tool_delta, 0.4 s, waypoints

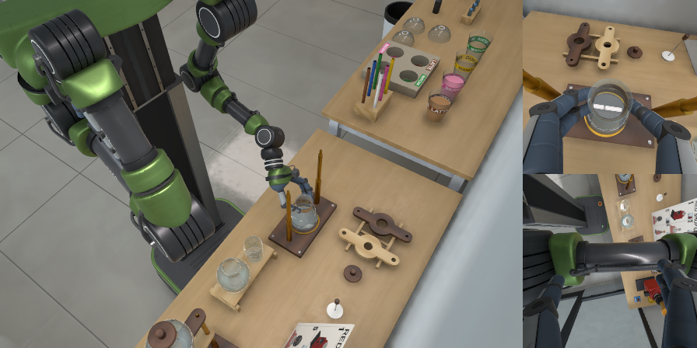R -335 562 530, 0 100 0, 71 0 -70, 126, tips 0 -75 146, 12 74 147, -12 74 147. L 58 1154 732, 59 71 -38, -53 0 -85, 45, tips 0 31 145, 12 -32 147, -12 -30 146. Base. Camera 1286, -5 80 59, 100 6 0

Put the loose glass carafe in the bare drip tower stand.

R500499500 L497501502500500500485t500484496i500515496m500512497 B500500500
